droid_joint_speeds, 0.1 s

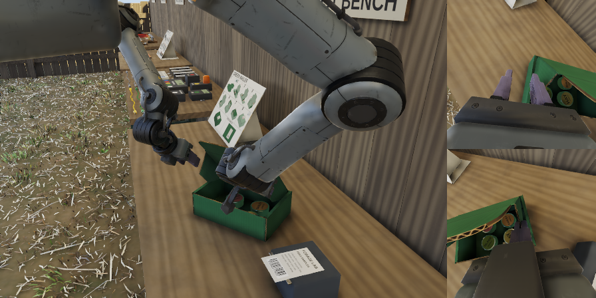R joints 54 29 -123 94 27 -53 90, 462 -79 140, 73 18 -66, 19 -98 -7, 2. L joints 65 26 -128 105 -47 -79 5, 398 183 157, 69 20 -70, 34 -94 5, 39. Torso joints 657. Base. Camera -145 -605 611, 60 69 -40, 75 -66 -2

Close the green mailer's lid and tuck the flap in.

[0.00, 0.00, 0.00, 0.02, 0.00, -0.01, -0.01, 1.00, 0.56, 0.25, -0.22, -0.27, 0.76, 1.33, -0.95, 0.24, -0.004, 0.000, 0.000, 0.00]
